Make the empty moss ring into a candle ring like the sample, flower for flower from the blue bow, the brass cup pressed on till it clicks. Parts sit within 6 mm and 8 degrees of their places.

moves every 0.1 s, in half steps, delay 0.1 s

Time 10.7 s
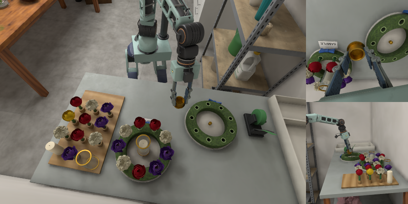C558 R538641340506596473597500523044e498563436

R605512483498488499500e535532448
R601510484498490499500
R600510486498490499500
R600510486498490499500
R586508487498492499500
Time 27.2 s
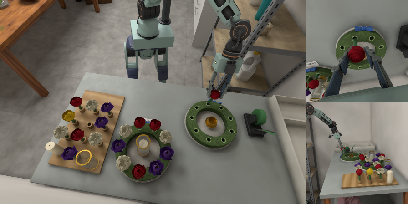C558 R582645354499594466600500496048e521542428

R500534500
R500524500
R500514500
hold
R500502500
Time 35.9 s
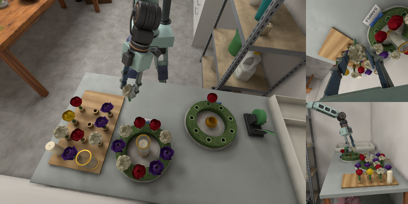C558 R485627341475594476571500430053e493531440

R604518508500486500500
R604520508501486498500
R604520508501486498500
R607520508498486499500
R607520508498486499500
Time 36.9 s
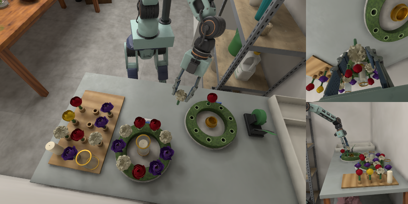C558 R543637346482594471586501449053e509535433

R601520508498492499500
R587516507498492499500
R565512504
R543508503
R520504501500498500500
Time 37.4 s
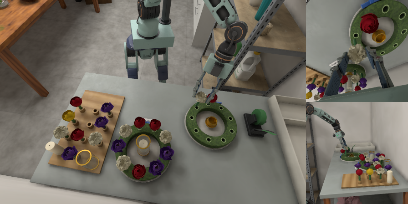C558 R565641348484594469589500455053e519541428

hold
hold
hold
hold
R500514500501500498500
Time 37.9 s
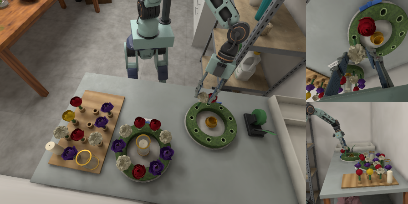C558 R567642348484594469590500456053e521542427

R497528500
R497540500
R500540500
R500536500
R500526500
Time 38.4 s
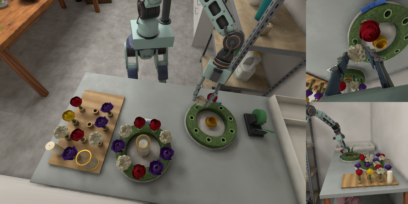C558 R567650348485594469590500456053e522544425

R499514502
hold
R500502500
hold
R500502500500500500509
hold
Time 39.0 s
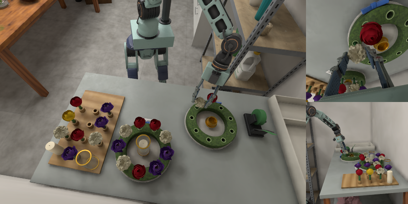C558 R567653348485594469590500456053e523545424

hold
hold
hold
hold
R500496500
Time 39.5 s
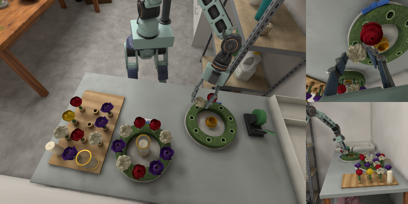C558 R567653348485594469590500456062e523545424

R500476500
R498454499
R490446499
R477448499
R463456500502498501500
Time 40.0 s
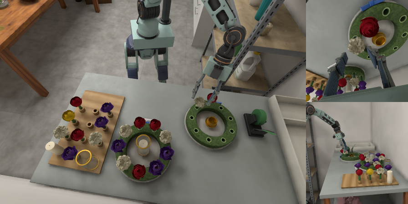C558 R565644348485594469590500456062e521543427

R452464501
R438468499500498500500e456474523
R428474498498496499500
R415482497499496502500
R403488498499494502500
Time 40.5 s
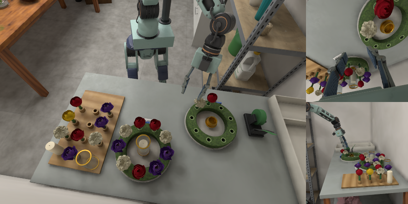C558 R549635348486594468591499458062e511536433

R396494497500494500500
R391498498499494502500
R389500499499494502500
R388500498499494502500
R386500497499492502500
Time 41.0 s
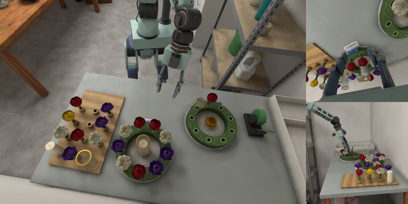C558 R520633347487593466593499464062e500530443

R389502496499492502500
R391500498499492502500
R391500498499492502500
R388500498499492502500
R388500498497492500500
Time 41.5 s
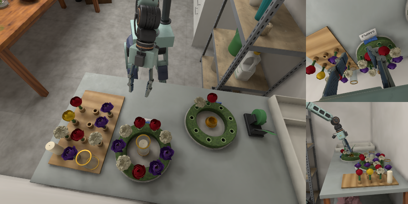C558 R493634346489593464596500471062e492528449

R388500498497492500500
R388500498499492502500
R389500496499492502500
R391502498497492503500e453510496
R387502499497494503500
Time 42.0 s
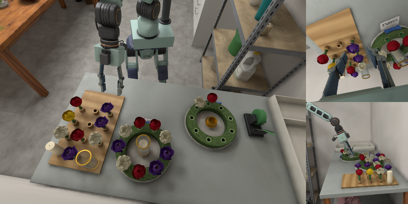C558 R459634346492592461598499479062e483529449

R387502499497494500500
R389506496497494500500
R392510496499494502500
R403516498499496502500
R422522498499496502500
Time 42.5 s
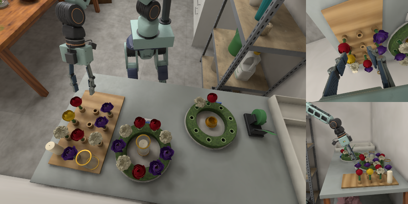C558 R429635345494591459599500484062e468534446

R448526499
R472526499
R489516498
hold
hold
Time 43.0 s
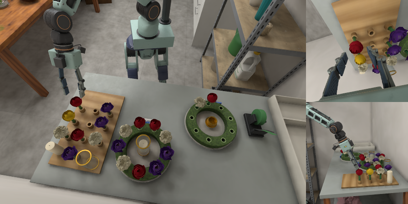C558 R419641345494591459599500486062e460538443

hold
R496516489
R493532478498500499500
R494546476
R496550483499500502500
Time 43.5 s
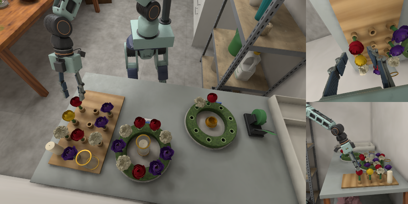C558 R418645342494591458599499486062e458540441

R499540492499500502500
R500528497
R499514502
hold
hold
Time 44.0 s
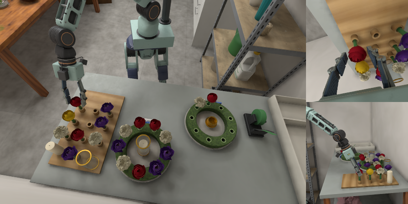C558 R418654340494591458599500486062e454544437

R500498500500500500486
hold
hold
hold
hold
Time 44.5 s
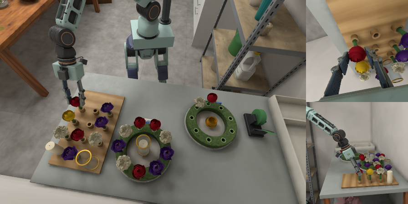C558 R418653340494591458599500486049e455544437

hold
R500484500
R500468500
R500474500
hold
hold
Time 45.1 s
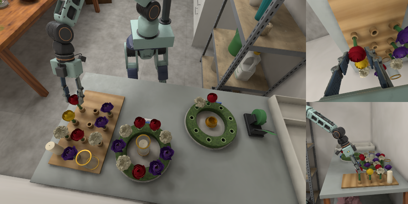C558 R418649340494590458599500486049e456543438

hold
R503476500
R503454500
R508440499
R516442500500498500500
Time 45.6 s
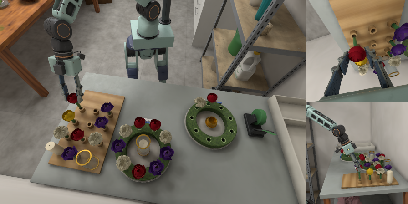C558 R418646340494590458599500486049e458541440

R526446501500496500500
R534450503500496500500
R546456502500494500500
R557460502500494500500
R568466501500492500500
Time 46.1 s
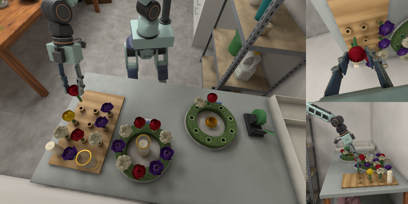C558 R424631341495590458599500488049e465536445

R578472504500492500500
R585480505501490498500
R594484505501488498500
R597490505500488500500
R607492505500488500500
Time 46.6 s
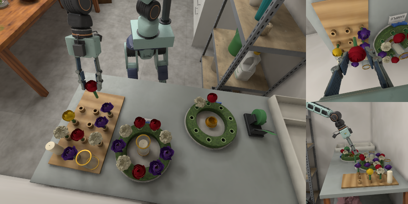C558 R447623342499590457600500497049e475530450

R610492505501486498500
R605494504501486498500
R605494504500486500500
R604494505500486500500
R604494505501484498500
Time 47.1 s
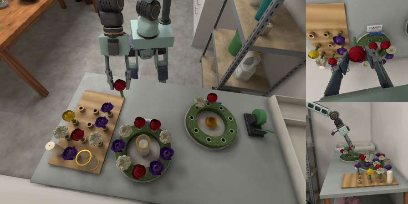C558 R474621343503591458600500508049e485527454

R605494504501484498500e512496505
R607492505500484500500
R605492504498486499500
R605494504500486497500
R605494504501484498500
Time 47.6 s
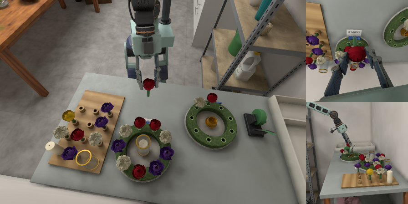C558 R505619344510590458597500523049e490526456

R607494505500484500500
R607494505500484500500
R604494505500484500500
R607494505498484499500
R607494505498486499500
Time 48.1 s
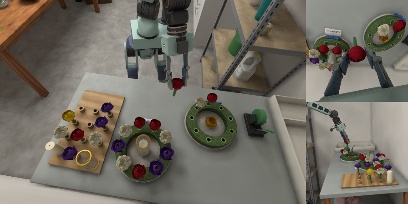C558 R534617346515591461593501537049e493527451

R605492504501486498500
R605494504501486498500
R604496503498486499500e517518459
R597496505498486499500
R587500504500488500500
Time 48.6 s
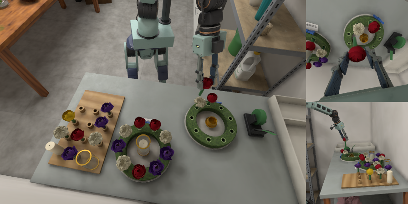C558 R560616347520591463588500548049e498531442

R577506503500490500500
R571512503498492499500
R564518503500494497500
R558524503498494499500
R551534502500492500500
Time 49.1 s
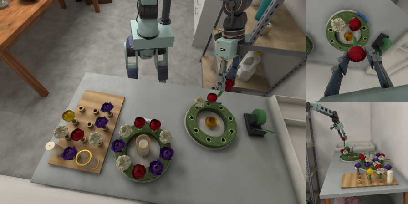C558 R584618348524591465582500557049e506536432

R546540502500492500500
R538548502498494499500
R531552501498494499500
R521560503
R514562502501496498500
